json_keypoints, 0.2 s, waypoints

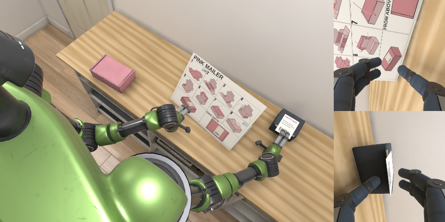R 731 -459 77, 100 -1 -9, 9 -1 100, 32, tips 0 -25 146, 12 24 146, -12 24 147. L 505 -38 142, 79 1 -62, -62 -1 -79, 28, tips 0 23 146, 12 -22 146, -12 -22 146. Base. Camera 62 -280 1117, 37 29 -88, 62 -79 0
{"right": {"points": [611.3, -458.0, 88.2, 728.3, -458.7, 51.4, 733.1, -459.0, 102.9], "thumb": [0.0, -25.1, 145.6], "index": [11.5, 23.8, 146.4], "middle": [-11.5, 23.7, 146.7]}, "left": {"points": [410.2, -39.6, 216.2, 489.7, -38.2, 123.2, 519.5, -37.7, 161.1], "thumb": [0.0, 23.2, 145.5], "index": [11.5, -22.0, 146.4], "middle": [-11.5, -22.2, 146.4]}, "base": [0.0, 0.0, 0.000]}

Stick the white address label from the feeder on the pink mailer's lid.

{"right": {"points": [621.0, -458.0, 87.0, 738.1, -458.9, 50.2, 742.8, -459.3, 102.1], "thumb": [0.0, -25.3, 145.7], "index": [11.5, 23.9, 146.4], "middle": [-11.5, 24.0, 146.8]}, "left": {"points": [410.3, -39.6, 216.1, 490.0, -38.2, 123.2, 519.5, -37.7, 161.0], "thumb": [0.0, 23.5, 145.0], "index": [11.5, -22.4, 146.3], "middle": [-11.5, -22.5, 146.3]}, "base": [0.0, 0.3, 0.000]}
